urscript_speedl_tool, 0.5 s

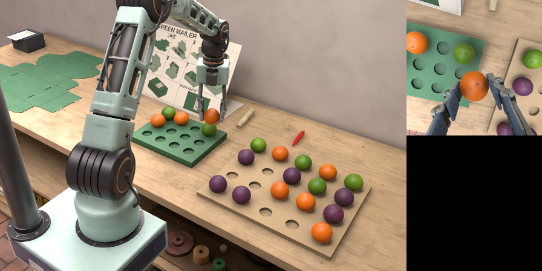R 31 703 1155, -1 100 0, 99 1 -12, 51. Base. Camera 842, 0 56 83, 100 0 0

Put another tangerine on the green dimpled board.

speedl(in_tool([0.126, -0.098, 0.047, 0.00, -0.01, -0.65]), a=5)
rq_move(167)
set_base([0.000, 0.000, 0.000])
